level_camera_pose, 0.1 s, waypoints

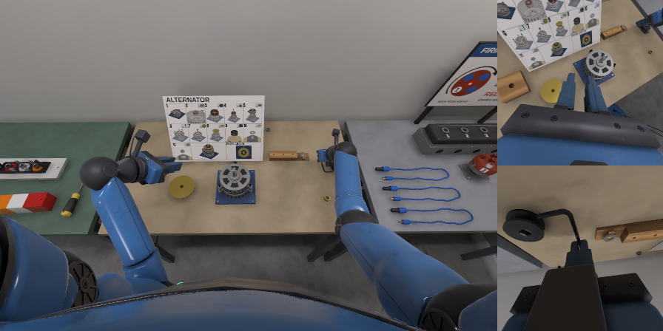R 327 830 576, -5 86 51, -100 0 -9, 4. L -230 582 378, 42 71 57, 80 0 -59, 20. Base. Camera 888, 0 84 54, 100 0 0
R582707394495586551400500491004 L442645344542571557580500441020 B500500500

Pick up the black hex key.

R582708395495586550400500491000 L442646345542571557580500441020 B434495500
